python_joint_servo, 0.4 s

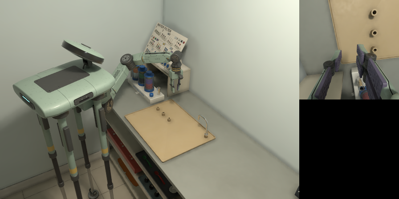R joints -20 117 79 83 -118 -101 -135, 689 -245 192, -2 -5 -100, -92 40 0, 32. Torso joints 608. Base. Camera -617 -1264 1243, 59 57 -57, 70 -72 0
arm.servo_j([-0.357, 2.034, 1.379, 1.456, -2.056, -1.755, -2.364])
arm.gripper.move(0.032)
torso.move(0.608)
base.move(0.000, 0.000, 0.000)

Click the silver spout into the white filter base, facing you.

arm.servo_j([-0.313, 2.013, 1.367, 1.423, -2.023, -1.775, -2.553])
